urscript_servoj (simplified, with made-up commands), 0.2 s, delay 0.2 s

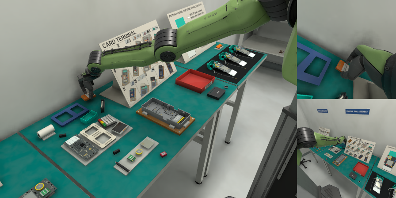R joints 41 39 26 -49 47, 522 -644 856, -4 -2 -100, 35 -94 0, 18, tips 17 24 124, 15 69 125, 6 45 63, -10 43 56. Torso joints 783. Base. Camera 624 274 1443, -33 -75 -57, -92 40 0
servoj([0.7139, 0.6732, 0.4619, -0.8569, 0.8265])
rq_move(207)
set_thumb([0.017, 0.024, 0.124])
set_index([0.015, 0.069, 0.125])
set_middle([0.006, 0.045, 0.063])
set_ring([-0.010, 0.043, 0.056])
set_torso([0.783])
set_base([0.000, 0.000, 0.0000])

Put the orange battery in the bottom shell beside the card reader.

servoj([0.7206, 0.6693, 0.4387, -0.8364, 0.8248])
rq_move(247)
set_thumb([0.017, 0.041, 0.120])
set_index([0.017, 0.053, 0.121])
set_torso([0.806])
set_base([0.000, 0.000, 0.0004])
